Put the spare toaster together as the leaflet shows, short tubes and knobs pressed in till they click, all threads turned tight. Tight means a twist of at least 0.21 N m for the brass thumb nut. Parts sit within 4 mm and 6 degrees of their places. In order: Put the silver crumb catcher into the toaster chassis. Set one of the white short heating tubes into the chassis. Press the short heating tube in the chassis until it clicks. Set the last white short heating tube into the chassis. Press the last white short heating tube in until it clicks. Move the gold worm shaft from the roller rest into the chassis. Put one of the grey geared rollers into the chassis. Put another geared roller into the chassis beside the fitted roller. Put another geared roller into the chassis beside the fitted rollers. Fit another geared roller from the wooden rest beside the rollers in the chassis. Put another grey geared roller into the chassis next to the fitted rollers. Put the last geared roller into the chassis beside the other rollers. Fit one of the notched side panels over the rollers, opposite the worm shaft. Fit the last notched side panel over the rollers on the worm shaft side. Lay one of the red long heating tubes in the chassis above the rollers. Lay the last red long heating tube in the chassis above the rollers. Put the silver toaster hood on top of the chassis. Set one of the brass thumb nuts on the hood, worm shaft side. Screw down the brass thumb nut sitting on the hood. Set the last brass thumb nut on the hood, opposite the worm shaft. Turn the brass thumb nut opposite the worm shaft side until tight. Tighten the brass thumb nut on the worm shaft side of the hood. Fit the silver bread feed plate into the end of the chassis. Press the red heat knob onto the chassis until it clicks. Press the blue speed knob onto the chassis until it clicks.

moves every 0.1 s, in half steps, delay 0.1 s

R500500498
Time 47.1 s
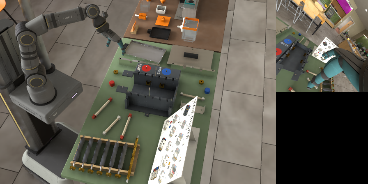C550 R466770548500600500583500444081t513490603i518589604m503590605e369733535

R500494498
R500480498e500482500
R500462496e500464500
R500444496e500450500
R500436496e502446500
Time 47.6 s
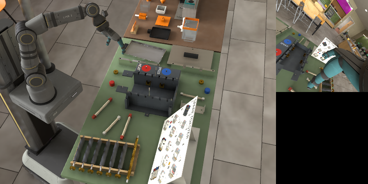C550 R466766548500600500583500444081t513490603i518589604m503590605e369729535

R500436498e502446500
R500442498e500446500
R500452498e498446500
R500468498e498452500
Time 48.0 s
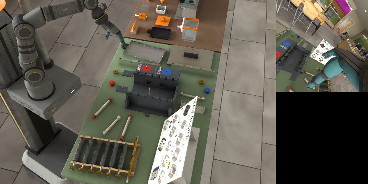C550 R466756548500600500583500444081t513490603i518589604m503590605e369720535

R500482498
hold
hold
hold
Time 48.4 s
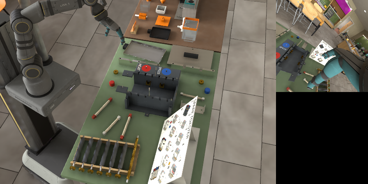C550 R466753548500600500583500444081t513490603i518589604m503590605e369716535

B500501502
B501507511
B501517527
B501527544
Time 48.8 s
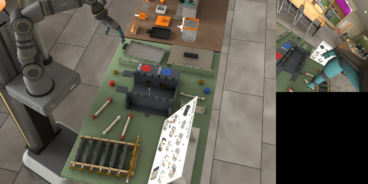C550 R467752551500600500584500446081t513490603i518589604m503590605e370716536

B501535556
B501539563
B501540565
B501537560
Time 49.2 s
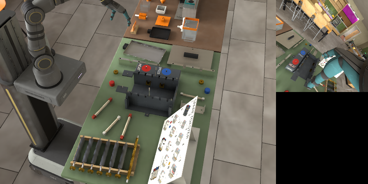C550 R472753585500600500592500462081t513490603i518589604m503590605e378716551

B501530549
B501520534
B501510516
hold
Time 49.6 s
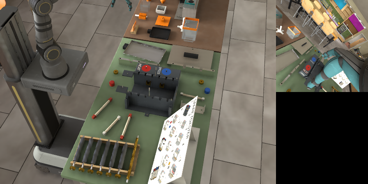C550 R472753610500600500597500474081t513490603i518589604m503590605e384716566

hold
hold
hold
hold
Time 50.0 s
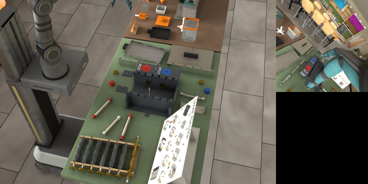C550 R472753610500600500597500474081t513490603i518589604m503590605e384716566

hold
R500520506t500501501i500499501m500498500
R500544516500502498500t500507501i500493501m500493500
R497582534498504496500t500511501i500488501m500488500
R497612546498506494500t500515501i500490500m500488500
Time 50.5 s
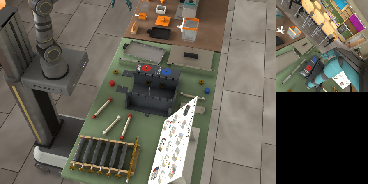C550 R472757612501600500596499473078t513494604i518583606m503585605e385716567

R497636556498506492500t500512500i500494499m500488500
R495650562498506492500t500512500i500493499m500488500
R495656566498506490500t500505500i500490500m500493500
R495658566498506492500t500506500i500495500m500495500
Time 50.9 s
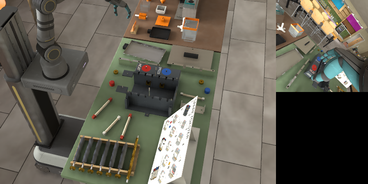C550 R472776620504600498595496470053t513507605i518574606m503572605e389717571

R495660566498506492500t500503500i500495500m500497500
R495660566498506492500t500506499
R493660566498506490500t501522495i500486497m500492498
R493658566498506490500t500505499i500495499m500497499
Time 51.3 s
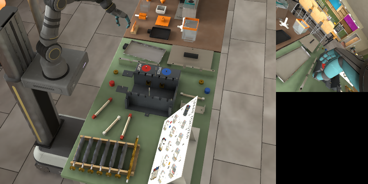C550 R471802631509600496594491467041t513513604i518567606m504567605e399722583

R495658566500506490500t500495501i500502500m500501500
R495658566500506492500
R495652564498506492500
R495640558498506492500
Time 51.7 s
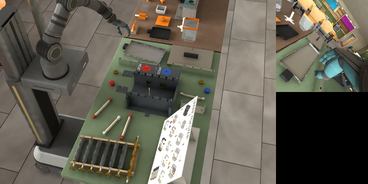C550 R470831644514599494592485463037t513515604i518564605m503565605e409740604

R497614546
R497582532500504494500
R498548518
hold
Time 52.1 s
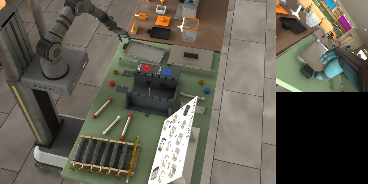C550 R470849651517598492590482461039t513514605i518565605m503566605e410753612

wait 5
R502498496
hold
hold
R502514500
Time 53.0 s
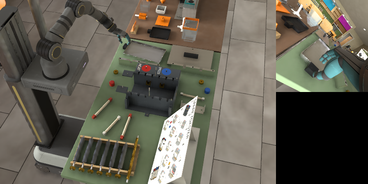C550 R469851652518598492590481461039t513514605i518565605m503566605e410755613

R504530500500498500500
R504544500
R502544500
R502532500
